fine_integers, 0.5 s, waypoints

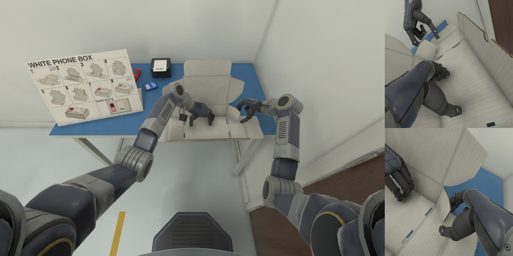R 590 -235 850, -3 34 -94, 97 22 5, 42, tips 15 18 125, 23 76 126, 6 75 125, -10 40 66, -21 40 60. L 570 -43 817, 1 0 -100, -12 99 -1, 78, tips 15 0 124, 21 -93 126, 4 -93 125, -13 -95 121, -28 -96 107. Base. Head 0 55. Camera 105 -1 1445, 57 0 -82, 0 -100 0
59030,-23477,85018,-17861,-22579,-3756,4239,1519,1831,12454,2346,7647,12568,601,7492,12536,-1012,4014,6615,-2150,3952,5999,57041,-4286,81656,-1851,31266,-82,7841,1469,14,12438,2090,-9325,12569,385,-9327,12458,-1252,-9507,12144,-2804,-9582,10671,0,0,0,-6,9595

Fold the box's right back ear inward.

58140,-17177,85841,-20190,-21738,-5038,4179,1513,1824,12453,2364,7510,12557,598,7507,12541,-1019,4046,6647,-2122,3956,6008,56867,-4044,80880,-1838,31330,65,7879,1509,-15,12444,2097,-9338,12573,389,-9422,12495,-1255,-9490,12146,-2803,-9579,10674,-5,6,0,-11,9592
